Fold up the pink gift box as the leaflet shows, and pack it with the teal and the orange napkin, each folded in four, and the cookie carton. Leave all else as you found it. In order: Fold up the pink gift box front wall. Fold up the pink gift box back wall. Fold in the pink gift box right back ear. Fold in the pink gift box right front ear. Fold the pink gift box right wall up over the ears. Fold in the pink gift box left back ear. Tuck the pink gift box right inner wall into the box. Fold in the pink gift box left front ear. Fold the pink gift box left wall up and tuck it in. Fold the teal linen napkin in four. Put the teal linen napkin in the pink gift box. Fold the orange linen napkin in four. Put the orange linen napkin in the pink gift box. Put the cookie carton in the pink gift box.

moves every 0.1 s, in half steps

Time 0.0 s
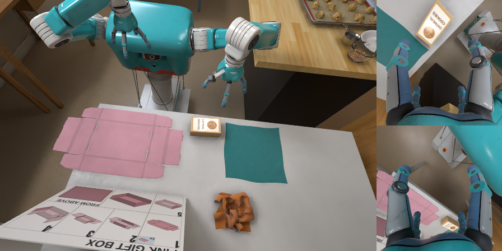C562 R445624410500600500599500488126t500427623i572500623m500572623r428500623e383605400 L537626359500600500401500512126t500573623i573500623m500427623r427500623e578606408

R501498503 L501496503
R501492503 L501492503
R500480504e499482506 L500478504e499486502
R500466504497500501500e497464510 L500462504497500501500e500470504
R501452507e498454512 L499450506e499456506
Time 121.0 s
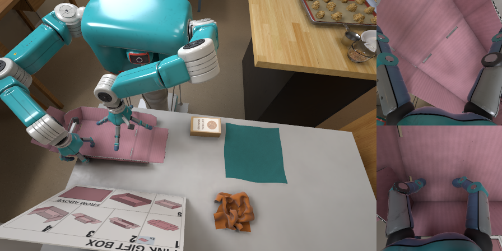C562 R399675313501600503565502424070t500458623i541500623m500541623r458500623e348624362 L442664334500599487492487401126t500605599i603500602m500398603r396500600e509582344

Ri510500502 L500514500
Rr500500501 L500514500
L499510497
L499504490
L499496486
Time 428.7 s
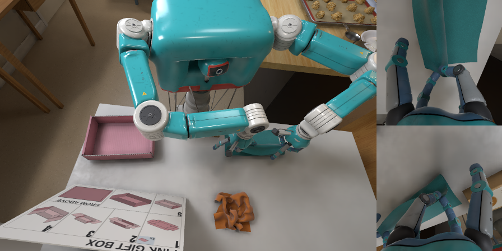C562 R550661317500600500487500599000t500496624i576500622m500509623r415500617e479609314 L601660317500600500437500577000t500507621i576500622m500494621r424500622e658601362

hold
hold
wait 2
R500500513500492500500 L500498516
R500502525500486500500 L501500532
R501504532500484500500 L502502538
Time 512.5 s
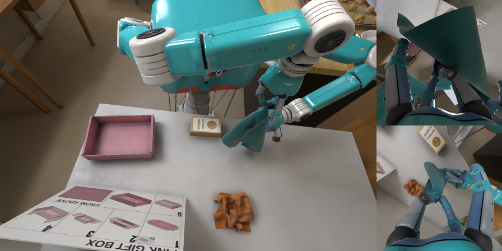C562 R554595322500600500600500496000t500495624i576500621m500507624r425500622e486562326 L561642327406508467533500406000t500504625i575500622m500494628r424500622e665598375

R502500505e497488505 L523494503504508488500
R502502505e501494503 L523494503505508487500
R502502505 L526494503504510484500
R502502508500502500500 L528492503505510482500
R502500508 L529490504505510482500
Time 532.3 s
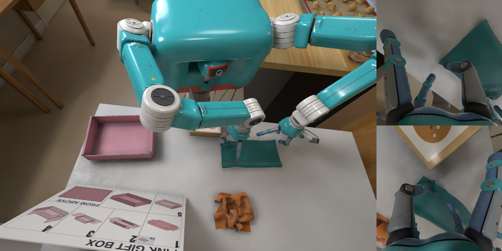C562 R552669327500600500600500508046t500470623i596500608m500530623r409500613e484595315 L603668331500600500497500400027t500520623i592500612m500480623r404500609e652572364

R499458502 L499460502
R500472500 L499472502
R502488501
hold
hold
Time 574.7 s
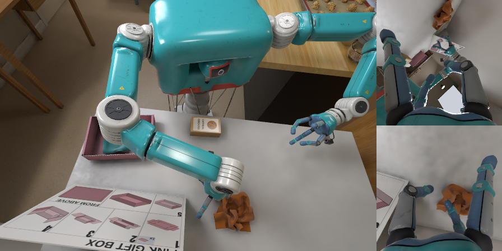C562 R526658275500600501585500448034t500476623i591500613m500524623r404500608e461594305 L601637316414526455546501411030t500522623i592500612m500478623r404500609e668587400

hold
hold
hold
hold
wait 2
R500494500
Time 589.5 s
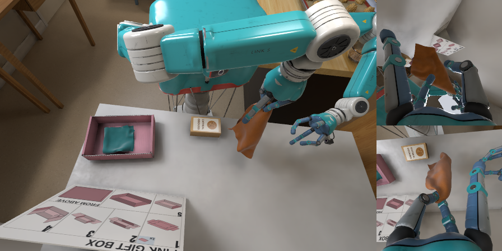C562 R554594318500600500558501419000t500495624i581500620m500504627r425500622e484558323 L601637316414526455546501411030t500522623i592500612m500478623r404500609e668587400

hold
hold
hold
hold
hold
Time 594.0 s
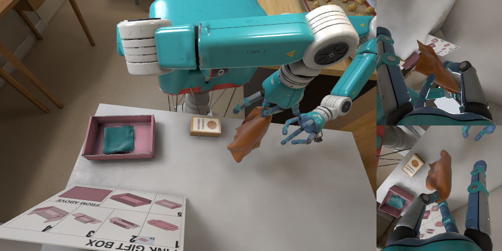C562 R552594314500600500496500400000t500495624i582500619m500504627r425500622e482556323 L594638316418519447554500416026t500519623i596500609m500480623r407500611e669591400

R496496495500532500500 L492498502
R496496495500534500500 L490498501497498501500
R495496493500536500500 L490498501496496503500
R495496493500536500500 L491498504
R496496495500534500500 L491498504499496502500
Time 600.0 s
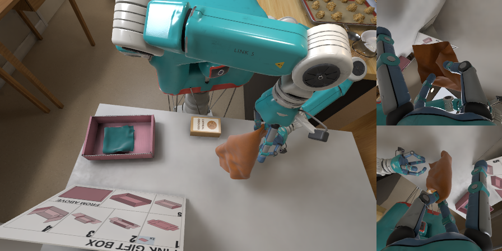C562 R547594303500600500401500516000t500496624i583500619m500504627r425500622e480548329 L566645307422505438562500422026t500519623i596500609m500480623r407500611e663624384

L488498493
L488498493
L486498492
L486496492
L488496493
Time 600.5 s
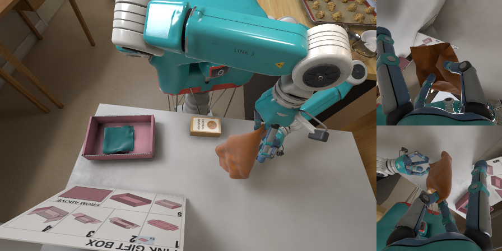C562 R547594303500600500401500516000t500496624i583500619m500504627r425500622e480548329 L563646304422505438562500422026t500519623i596500609m500480623r407500611e661624380

L488496496
L490496497
L490496497
L488496496
L488498496
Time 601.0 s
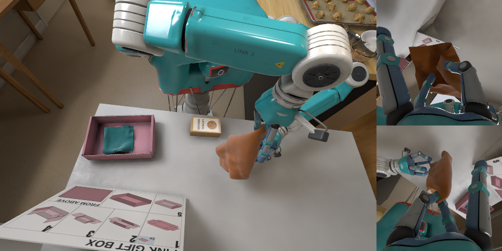C562 R547594303500600500401500516000t500496624i583500619m500504627r425500622e480548329 L560646303422505438562500422026t500519623i596500609m500480623r407500611e660623376

L493496496
hold
L499496502
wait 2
L498496499t500495500m500505500r497500497
L497496496
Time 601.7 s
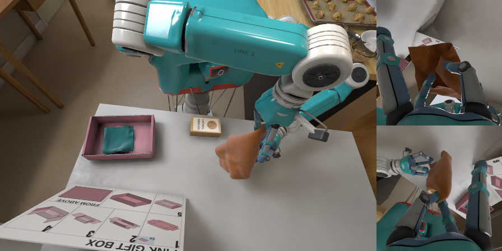C562 R547594303500600500401500516000t500496624i583500619m500504627r425500622e480548329 L559645302422505438562500422022t500517623i596500609m500482623r407500611e659623374

Lt500495500m500505500
Lt500495500m500505500
Lt500495500m500505500r497500497
Lt500495500m500505500
Lt500495500m500505500
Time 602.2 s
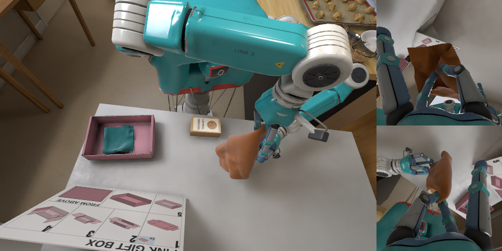C562 R547594303500600500401500516000t500496624i583500619m500504627r425500622e480548329 L559645302422505438562500422008t500510623i596500609m500489623r407500612e659623374

Lt500495500m500506500
Lt500495500m500506500
Lt500495500m500506500
Lt500496498m500506497
Lt500489494i496500503m500515491r499500499
Lt500483490i495500504m500523485r502500501
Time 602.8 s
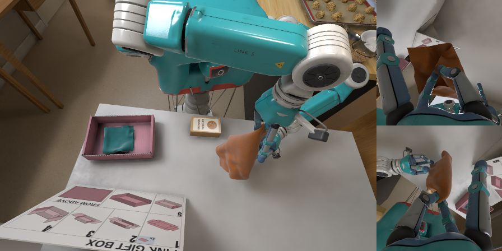C562 R547594303500600500401500516000t500496624i583500619m500504627r425500622e480548329 L559645302422505438562500422000t500506624i594500610m500493624r408500612e659623374

Lt500483490i495500504m500523485r504500503
Li495500504r504500503
Li495500504r503500502
Li494500504
Li494500504
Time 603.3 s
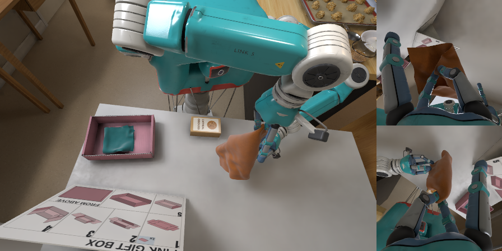C562 R547594303500600500401500516000t500496624i583500619m500504627r425500622e480548329 L559645302422505438562500422000t500505624i588500615m500493624r416500618e659623374

Li494500504r499500499
Li494500503
Li494500503
Li495500503
Li495500502
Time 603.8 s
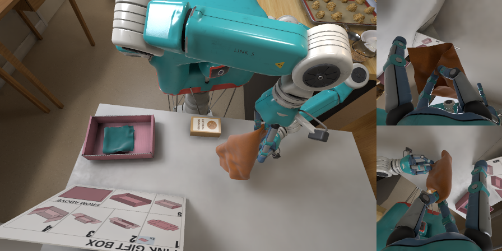C562 R547594303500600500401500516000t500496624i583500619m500504627r425500622e480548329 L559645302422505438562500422000t500505624i579500620m500493624r419500620e659623374

hold
hold
hold
hold
hold
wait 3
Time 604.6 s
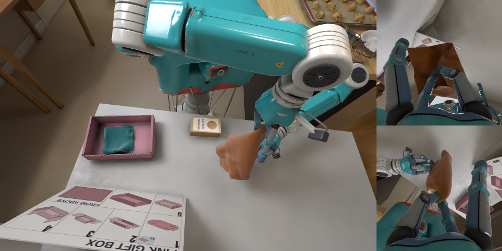C562 R547594303500600500401500516000t500496624i583500619m500504627r425500622e480548329 L559645302422505438562500422000t500505624i575500622m500493624r419500620e659623374

hold
hold
hold
hold
hold
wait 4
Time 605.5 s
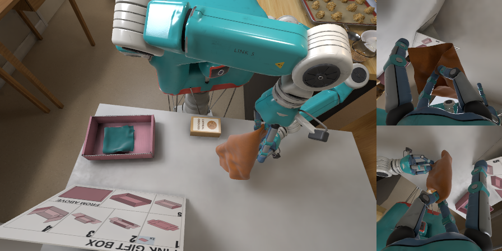C562 R547594303500600500401500516000t500496624i583500619m500504627r425500622e480548329 L559645302422505438562500422000t500505624i575500622m500493624r419500620e659623374

hold
hold
hold
hold
hold
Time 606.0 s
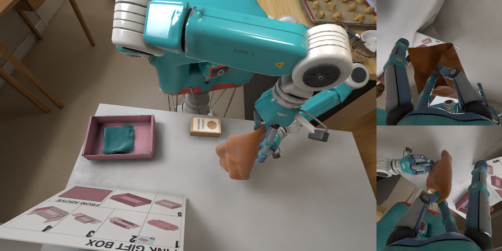C562 R547594303500600500401500516000t500496624i583500619m500504627r425500622e480548329 L559645302422505438562500422000t500505624i575500622m500493624r419500620e659623374

hold
hold
hold
hold
hold
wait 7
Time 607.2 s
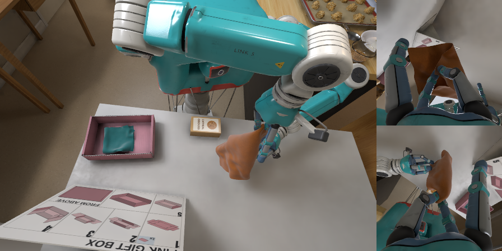C562 R547594303500600500401500516000t500496624i583500619m500504627r425500622e480548329 L559645302422505438562500422000t500505624i575500622m500493624r419500620e659623374

hold
hold
hold
hold
hold
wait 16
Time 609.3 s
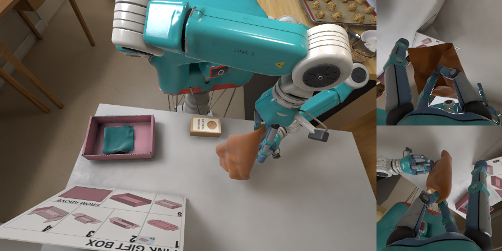C562 R547594303500600500401500516000t500496624i583500619m500504627r425500622e480548329 L559645302422505438562500422000t500505624i575500622m500493624r419500620e659623374

hold
hold
hold
hold
hold
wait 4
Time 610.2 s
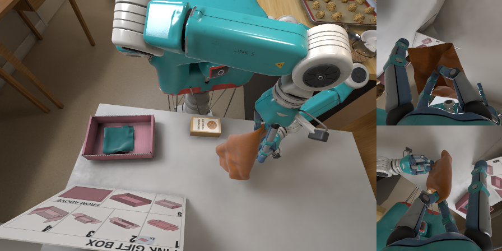C562 R547594303500600500401500516000t500496624i583500619m500504627r425500622e480548329 L559645302422505438562500422000t500505624i575500622m500493624r419500620e659623374

hold
hold
hold
hold
hold
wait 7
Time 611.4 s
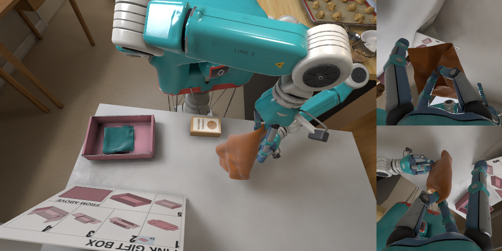C562 R547594303500600500401500516000t500496624i583500619m500504627r425500622e480548329 L559645302422505438562500422000t500505624i575500622m500493624r419500620e659623374

hold
hold
hold
hold
hold
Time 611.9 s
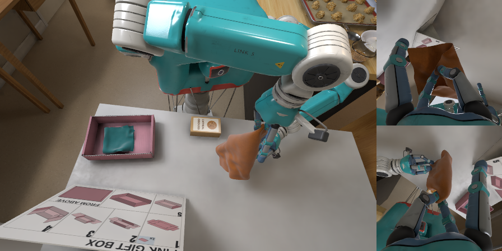C562 R547594303500600500401500516000t500496624i583500619m500504627r425500622e480548329 L559645302422505438562500422000t500505624i575500622m500493624r419500620e659623374

hold
hold
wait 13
R498496504500498500500 L504494502504504497500
R495496504500494500500 L508492502506510494500
R494498506500492500500 L509490505506512489500
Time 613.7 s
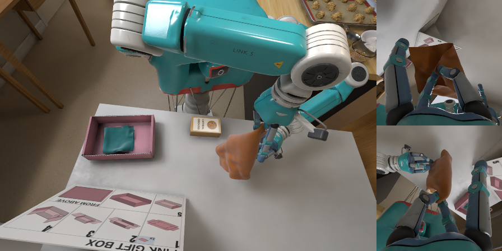C562 R546594303500600500401500514000t500496624i583500619m500504627r425500622e479548329 L560645302420508441559500420000t500505624i575500622m500493624r418500620e659623375

R496498507500490500500 L513490505507512488500
R494498506500490500500 L516488504507512488500
R494498506499490502500 L520490504508512489500
R494498506500488500500 L517486502507514488500
R494498508500488500500 L516486504508516486500
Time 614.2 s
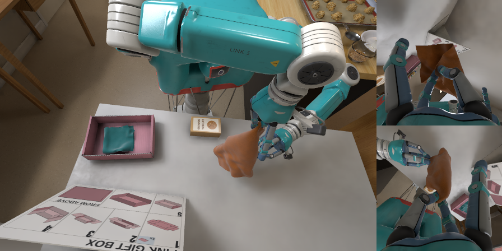C562 R545595304500600500400500505000t500496624i583500619m500504627r425500622e477548328 L564643303415521451550500413000t500505624i575500622m500493624r418500619e660630381

R494500508500486500500e490494501 L516486504508516486500
R494500508500486500500 L519484503509516484500
R494500508500486500500 L518482505507516483500
R494502508500486500500 L518482505507516483500
R494500508500484500500 L518480505506516480500
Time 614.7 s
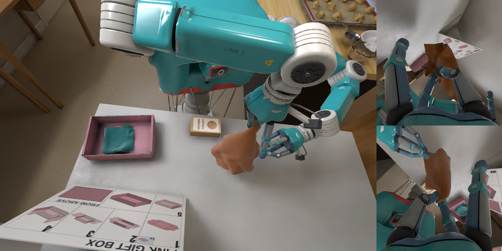C562 R543596306500600500400500490000t500496624i583500619m500504627r425500622e475547328 L569640304413538468535500406000t500505624i575500622m500493624r418500619e660625379

R493500510500484500500 L518480505506516480500
R491500509500484500500 L518480505507516479500
R491502509500484500500 L518478505507516479500
R491502509500482500500 L518476505505516478500
R493502510500482500500 L515476506505516478500
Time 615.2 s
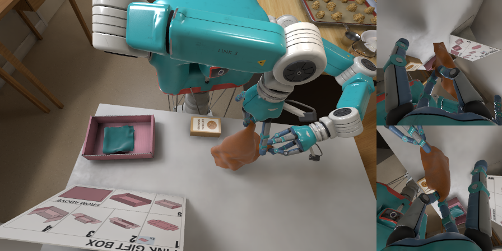C562 R541597308500600500403500474000t500495624i583500619m500503627r425500622e472547326 L574636306419556484520500402000t500505624i575500622m500493624r418500619e660616373

R492504511500482500500 L515476506503514477500
R490504510500482500500 L513476505503514477500
R491502509500482500500 L513476505503514477500
R493502510500482500500 L511474506503514477500
R493504510500482500500 L511472506502512476500e490458481
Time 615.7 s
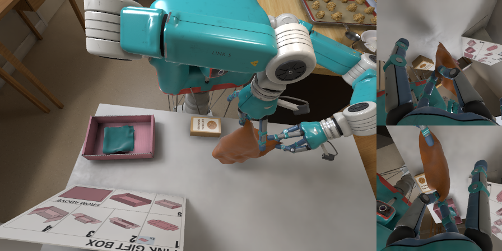C562 R539599310500600500409500458000t500495624i583500619m500503627r425500622e469548325 L578630307432573496507500400000t500505624i575500622m500493624r417500619e657607367

R491504509500482500500e489498499 L509472505501512478500
R491504509500482500500 L508472506499512477500
R492502511500482500500 L508472506499510477500
R492504511500482500500 L506474506501508478500
R491506509500482500500 L504474505501508478500
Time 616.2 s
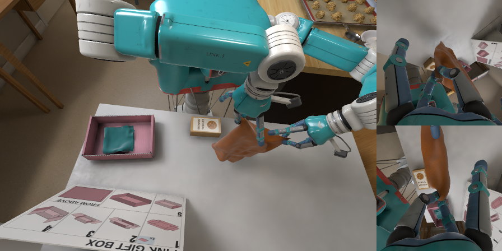C562 R537601312500600500417500444000t500495624i583500619m500503627r425500622e466549324 L581624308449586502497500400000t500505624i575500622m500493624r417500619e654597362

R491504509500482500500 L503472506499508477500
R493504510500484500500 L502472505499508477500
R493504510500486500500 L500474504498506478500
R493506510500486500500 L499476506498506478500
R494504508 L501474507498506478500
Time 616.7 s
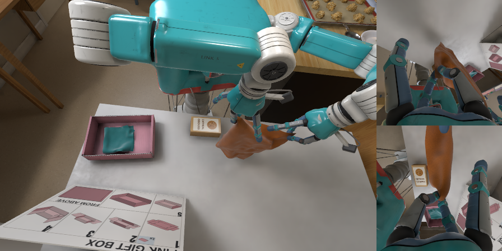C562 R535603314500600501426500433000t500495624i583500619m500503627r425500622e464550323 L582618309468595503491500400000t500505624i575500622m500493624r417500619e649589358

R494504508 L499474506499504481500
R494504508 L497476505498504483500
R494506508 L497478505498502483500
R494504508 L497478505498502483500
R494502508 L495480504498502483500
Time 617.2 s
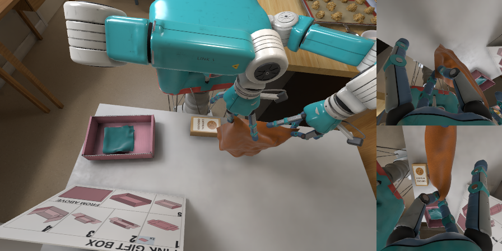C562 R533605316500600501426500433000t500495624i583500619m500503627r425500622e462550322 L582613310484599502488500401000t500505624i575500622m500493624r417500619e644583355

R494502508 L495480504497502485500
R494504506 L495482504499502486500
R494504506 L495482504499500486500
R494502506 L495484504498500487500
R496502507 L494486506499500490500e488476501
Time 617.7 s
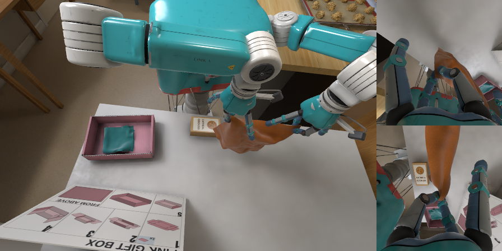C562 R532607317500600501426500433000t500495624i583500619m500503627r425500622e460550322 L581610311496600501487500401000t500505624i575500622m500493624r417500619e639578352

R497502505 L495486504499500490500e487472502
hold
R498496504
hold
hold
L498496504
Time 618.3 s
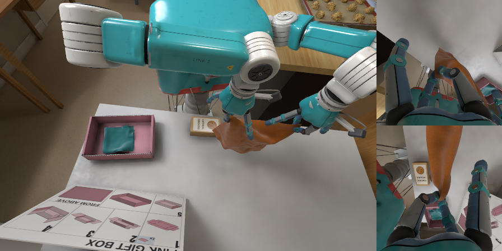C562 R531608317500600501426500433000t500495624i583500619m500503627r425500622e460551322 L581608311500600500487500401000t500505624i575500622m500493624r417500619e637574352

hold
hold
hold
hold
hold
hold
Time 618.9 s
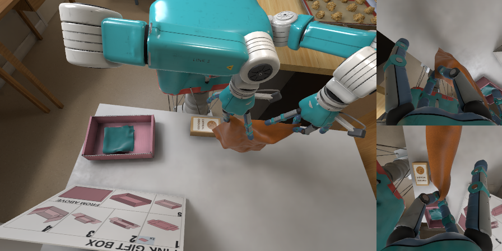C562 R531608317500600501426500433000t500495624i583500619m500503627r425500622e460551322 L581608311500600500487500401000t500505624i575500622m500493624r417500619e637574352

hold
hold
hold
hold
hold
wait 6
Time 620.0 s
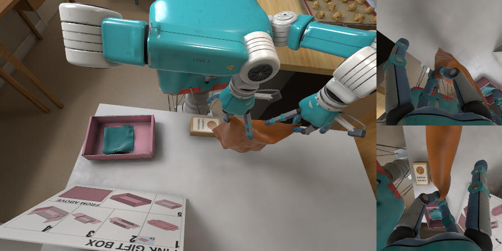C562 R531608317500600501426500433000t500495624i583500619m500503627r425500622e460551322 L581608311500600500487500401000t500505624i575500622m500493624r417500619e637574352

hold
hold
hold
hold
hold
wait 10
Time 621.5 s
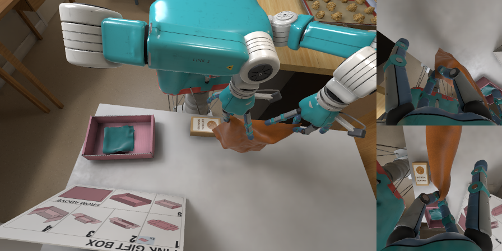C562 R531608317500600501426500433000t500495624i583500619m500503627r425500622e460551322 L581608311500600500487500401000t500505624i575500622m500493624r417500619e637574352

hold
hold
hold
hold
hold
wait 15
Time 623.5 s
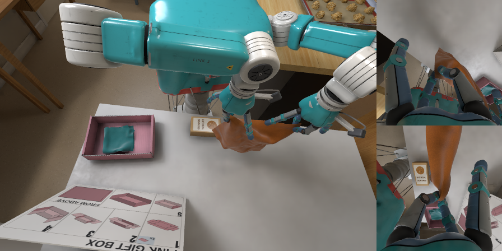C562 R531608317500600501426500433000t500495624i583500619m500503627r425500622e460551322 L581608311500600500487500401000t500505624i575500622m500493624r417500619e637574352

hold
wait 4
R499500502498490499500 L500498500
R497502501498482499500 L501500498
R498502499500480500500 L502502496
R498502499500480500500 L502502496
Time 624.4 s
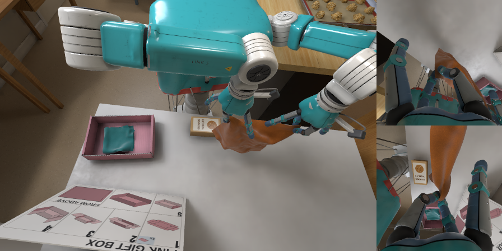C562 R531609317500600500432500427000t500495624i583500619m500503627r425500622e459552321 L581609310500600500487500401000t500505624i575500622m500493624r417500619e637575352

R497502501500480500500e499502497 L501500498
R497502501500480500500 L501500498
R497502501500480500500 L503500499
R497504501500480500500 L504502497
R497502501500480500500 L502502496
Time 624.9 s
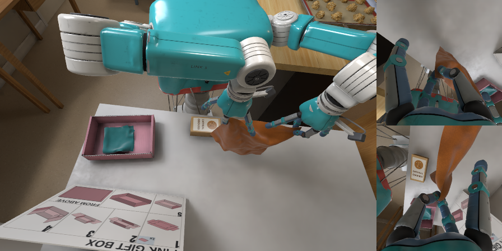C562 R531610317500600500447500415000t500495624i583500619m500503627r425500622e459553320 L582610309500600500487500401000t500505624i575500622m500493624r417500619e637575352

R497502501500480500500 L501502498
R497502501500480500500 L501500498
R497504501499480502500 L501500498
R497502501499482502500 L501500498
R499502502500482500500
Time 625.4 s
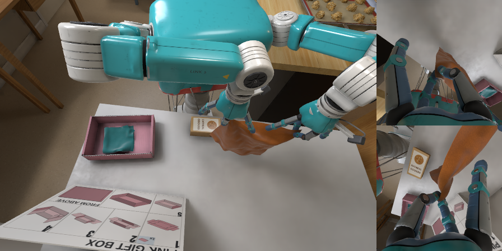C562 R530612316499600500465500406000t500496624i583500619m500503627r425500622e458555318 L582611308500600500487500401000t500505624i575500622m500493624r417500619e637576352

hold
R499498502500496500500
hold
hold
hold
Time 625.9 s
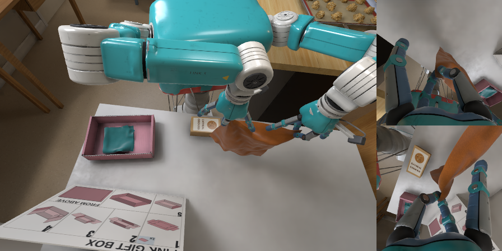C562 R530612316500600500470500405000t500496624i583500619m500503627r425500622e458556318 L582611308500600500487500401000t500505624i575500622m500493624r417500619e637576352

hold
hold
hold
hold
hold
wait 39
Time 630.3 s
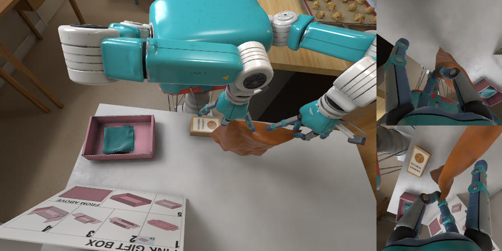C562 R530612316500600500470500405000t500496624i583500619m500503627r425500622e458556318 L582611308500600500487500401000t500505624i575500622m500493624r417500619e637576352

hold
hold
hold
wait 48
R498506499 L500500500
R498516495 L501502498
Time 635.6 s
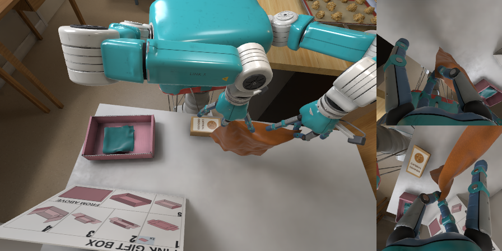C562 R530613316500600500470500405000t500496624i583500619m500503627r425500622e458556318 L582612308500600500487500401000t500505624i575500622m500493624r417500619e637576352

R497520494 L499504497
R498518495 L499504497
R497518494 L499504497
R497518494 L500504496
R498518492 L500506496
